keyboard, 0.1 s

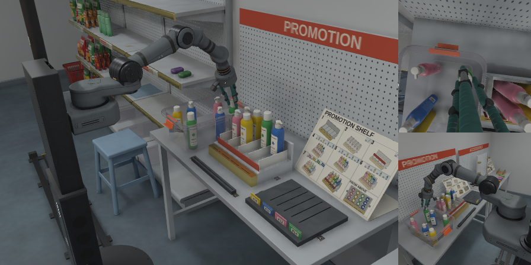R 139 771 1843, 24 93 29, 96 -19 -19, 37. Base. Camera 944, -2 45 89, 100 5 0

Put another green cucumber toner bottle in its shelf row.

> r19 x37
